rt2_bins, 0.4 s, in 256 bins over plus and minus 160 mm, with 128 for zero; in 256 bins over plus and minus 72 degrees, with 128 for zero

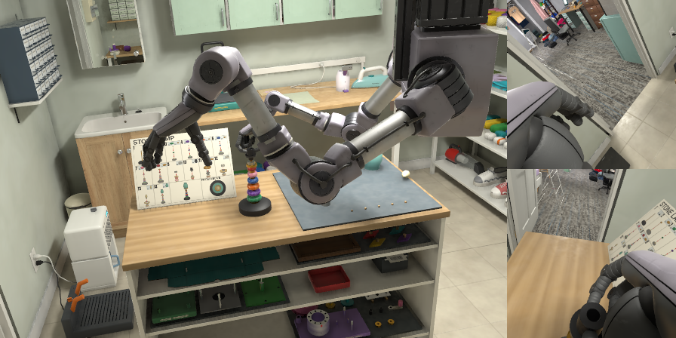R 605 -318 244, -6 37 -93, 100 2 -5, 11, tips 14 27 108, 22 62 110, 5 44 68, -11 40 61, -27 37 56. L 593 424 535, 0 0 -100, -100 0 0, 96, tips 15 12 123, 26 -105 124, 5 -106 125, -16 -106 122, -40 -102 103. Base. Camera 254 1270 901, 19 -89 -41, -98 -18 -8

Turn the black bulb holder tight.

0 128 127 128 128 128 38 255 128 128 128 128 128 128 128 128 124 128 129 125 128 129 126 128 128 128 128 128 128 0 128 128 128 128 128 128 128 128 128 128 128 128 128 128 128 128 128 128
